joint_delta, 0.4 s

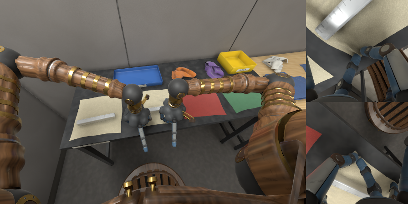R joints 56 77 -102 144 73 -94 5, 406 -167 19, 0 0 -100, 11 99 0, 0, tips 0 -9 180, 142 0 161, 0 11 180, -146 0 157. L joints 26 95 -108 135 -100 74 28, 408 15 19, 0 0 -100, 14 -99 0, 5, tips 0 25 179, 146 0 157, 0 0 179, -145 0 158. Torso joints 268. Base. Head -10 54. Camera 107 -13 653, 58 -10 -81, -17 -99 0

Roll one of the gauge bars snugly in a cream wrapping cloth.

R500499498499499501499500t500527480i492500507m500462470r511500509 L499498498499497499500495t500474484i490500508m500531471r511500509 B500500500
